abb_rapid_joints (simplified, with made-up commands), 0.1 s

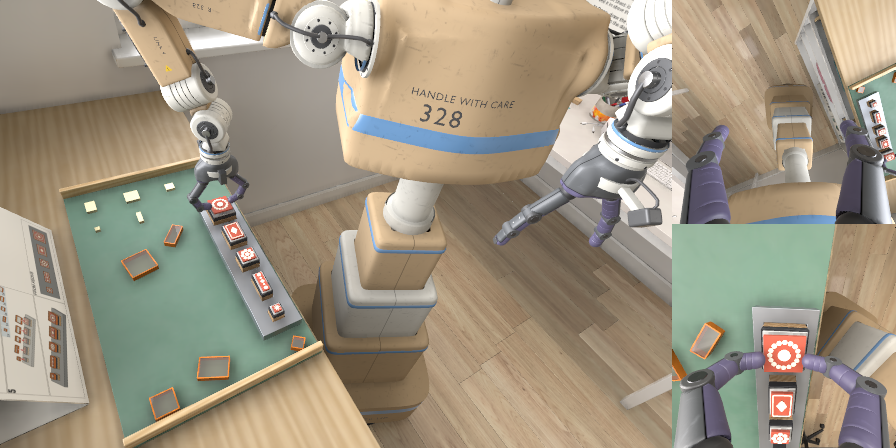R joints 18 107 -112 135 4 -29 -34, -5 -461 62, 0 1 -100, -44 90 1, 38, tips 0 -28 130, 0 27 131. L joints 134 -5 -106 85 -74 46 -90, 345 36 386, 0 0 -100, 0 -100 0, 126, tips 0 75 146, 0 -74 147. Torso joints 621. Base. Camera 670 -359 767, -66 17 -74, 10 98 15
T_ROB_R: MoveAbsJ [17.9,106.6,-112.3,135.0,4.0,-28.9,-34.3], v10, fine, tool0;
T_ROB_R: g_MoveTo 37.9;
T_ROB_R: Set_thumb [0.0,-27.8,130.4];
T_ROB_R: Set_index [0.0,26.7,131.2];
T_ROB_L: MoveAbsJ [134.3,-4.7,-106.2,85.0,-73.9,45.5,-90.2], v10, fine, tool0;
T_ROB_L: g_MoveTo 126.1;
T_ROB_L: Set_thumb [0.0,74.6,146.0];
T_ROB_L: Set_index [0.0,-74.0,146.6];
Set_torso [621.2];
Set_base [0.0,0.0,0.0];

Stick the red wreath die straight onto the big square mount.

T_ROB_R: MoveAbsJ [18.0,106.1,-111.1,134.0,2.1,-27.7,-33.4], v50, fine, tool0;
T_ROB_R: g_MoveTo 22.9;
T_ROB_R: Set_thumb [0.0,-23.6,128.7];
T_ROB_R: Set_index [0.0,18.7,127.2];
